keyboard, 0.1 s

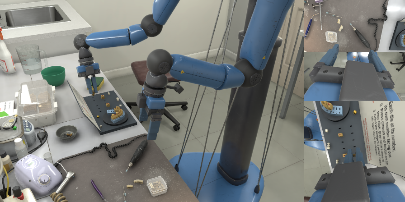R -274 647 1118, 18 91 -38, -90 0 -43, 13. L -17 552 725, -17 98 -5, -27 0 96, 94. Base. Camera 716, 0 53 85, 100 1 0

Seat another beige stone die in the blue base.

R> d3 r9 s4 e3 x5
